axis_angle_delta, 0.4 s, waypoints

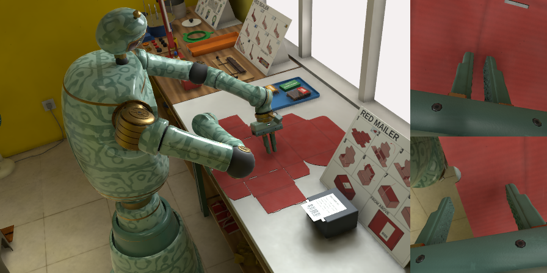R 328 -55 808, 11 1 -99, 99 10 12, 66. L 548 -35 812, 3 -36 -93, -100 -9 0, 14. Base. Camera 109 -1281 1845, 12 81 -58, 96 -24 -13

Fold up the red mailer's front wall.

right position: 0.2 0.0 -2.4; rotation: 0.11 -0.89 0.44 0.6
left position: 0.1 0.0 -2.3; rotation: 0.32 -0.11 -0.94 0.2
base: 0.0 0.0 0.0
